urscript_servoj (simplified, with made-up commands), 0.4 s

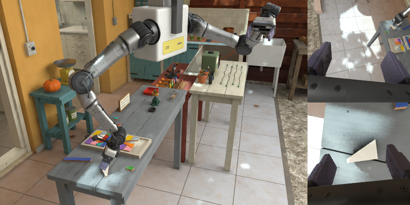R joints -35 61 -34 96 30 -64 0, 16 -519 936, -38 -32 -87, -65 76 0, 94. L joints 62 31 -31 103 -80 88 -27, 517 105 1542, 1 -82 -57, -100 0 -1, 94. Torso joints 689. Base. Camera 946 -1261 1801, -57 71 -42, 78 62 -1
right: servoj([-0.6034, 1.0701, -0.5990, 1.6749, 0.5185, -1.1117, 0.0014])
right: rq_move(0)
left: servoj([1.0867, 0.5357, -0.5389, 1.8008, -1.3893, 1.5288, -0.4649])
left: rq_move(0)
set_torso([0.689])
set_base([0.000, 0.000, 0.0000])

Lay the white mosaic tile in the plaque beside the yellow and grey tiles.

right: servoj([-0.5677, 1.0248, -0.6145, 1.6132, 0.5055, -1.1013, -0.0276])
set_base([0.000, 0.000, -0.0002])
